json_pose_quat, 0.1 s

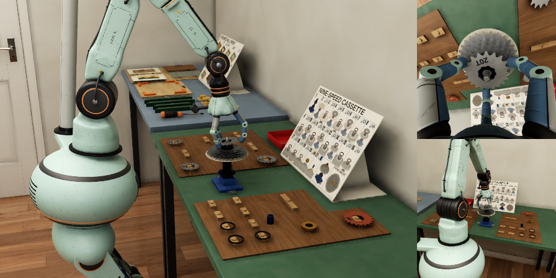R 352 -146 157, 9 -9 -99, 85 53 3, 80, tips 0 -47 147, 42 25 146, -42 23 146. Base. Camera -362 -1550 718, 40 86 -33, 91 -42 -1
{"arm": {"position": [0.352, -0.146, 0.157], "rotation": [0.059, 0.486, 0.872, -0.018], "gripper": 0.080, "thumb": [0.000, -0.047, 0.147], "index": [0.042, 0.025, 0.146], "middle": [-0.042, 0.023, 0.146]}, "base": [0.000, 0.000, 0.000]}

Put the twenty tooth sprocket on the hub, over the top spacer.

{"arm": {"position": [0.353, -0.147, 0.156], "rotation": [0.060, 0.495, 0.867, -0.017], "gripper": 0.065, "thumb": [0.000, -0.044, 0.146], "index": [0.038, 0.022, 0.146], "middle": [-0.038, 0.021, 0.146]}}
